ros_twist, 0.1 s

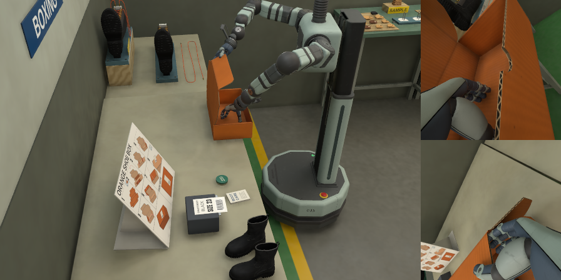R 535 94 1047, 23 97 0, 55 -13 -82, 34, tips 8 15 104, 18 61 105, 4 63 105, -11 63 102. L 455 240 793, 3 0 -100, -74 67 -2, 81, tips 13 5 103, 17 -89 104, 1 -90 105, -10 -90 102. Base. Camera 482 1930 1890, 4 -81 -58, -100 -4 -1

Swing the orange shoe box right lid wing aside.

right_twist: {linear: {x: -0.011, y: -0.002, z: -0.012}, angular: {x: -0.14, y: -0.66, z: -0.02}}
right_gripper: {position: 0.034}
right_thumb: {thumb_x: 0.010, thumb_y: -0.003, thumb_z: 0.000}
right_index: {index_x: 0.000, index_y: 0.000, index_z: 0.000}
right_middle: {middle_x: 0.000, middle_y: 0.000, middle_z: 0.000}
right_ring: {ring_x: 0.000, ring_y: 0.000, ring_z: 0.000}
left_twist: {linear: {x: 0.000, y: 0.000, z: 0.000}, angular: {x: 0.00, y: 0.00, z: 0.00}}
left_gripper: {position: 0.080}
left_thumb: {thumb_x: 0.000, thumb_y: 0.000, thumb_z: 0.000}
left_index: {index_x: 0.000, index_y: 0.000, index_z: 0.000}
left_middle: {middle_x: 0.000, middle_y: 0.000, middle_z: 0.000}
left_ring: {ring_x: 0.000, ring_y: 0.000, ring_z: 0.000}
cmd_vel: {linear: {x: 0.000, y: 0.000}, angular: {z: 0.00}}
